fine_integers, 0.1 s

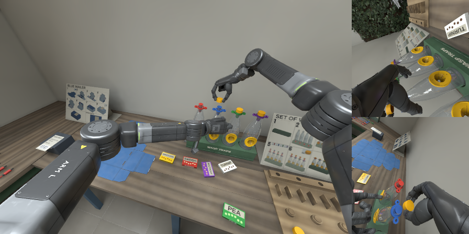R 653 -226 343, 0 1 -100, 63 78 0, 24, tips 15 27 124, 23 65 125, 6 66 125, -10 43 55, -22 42 51. L 580 -213 235, 89 -25 -37, 27 96 0, 86, tips 14 4 125, 24 -97 125, 7 -97 125, -10 -40 66, -22 -39 60. Base. Head 0 36. Camera 84 -2 646, 80 0 -59, 0 -100 0
65279,-22643,34311,-10461,-29581,-70,2413,1456,2663,12400,2333,6534,12473,574,6618,12507,-996,4292,5549,-2194,4163,5057,58037,-21271,23453,2589,19408,-1819,8560,1446,354,12454,2355,-9699,12550,661,-9713,12528,-1004,-4008,6587,-2162,-3888,5965,0,0,0,16,6271

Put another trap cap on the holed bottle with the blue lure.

65268,-22624,34305,-10456,-29579,-69,915,1499,3568,12197,2292,6261,12403,642,6071,12320,-1006,4314,5516,-2126,4178,5138,60765,-22071,21706,2653,19432,-1727,8086,1546,54,12454,2355,-9499,12550,661,-9513,12527,-1009,-4017,6588,-2138,-3884,5972,2,10,1,39,6286
